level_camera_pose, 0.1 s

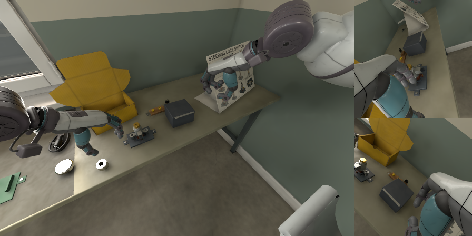R 144 283 402, 0 100 0, -67 -1 75, 13, tips 24 35 133, 26 82 135, 9 54 92. L -251 378 256, 1 100 2, -59 2 -81, 75, tips 21 -11 154, 34 -105 155, 9 -108 155. Base. Camera 484, 0 71 70, 100 0 0
R536571350500600500433499575013t500500500i500500500m500500500 L437594314501600502441502419075t500500500i500500500m500500500 B500500500

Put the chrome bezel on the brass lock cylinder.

R536570350500600500433499575013t500499500 L432597308500600501444501417058t500491500i500511500m500510500
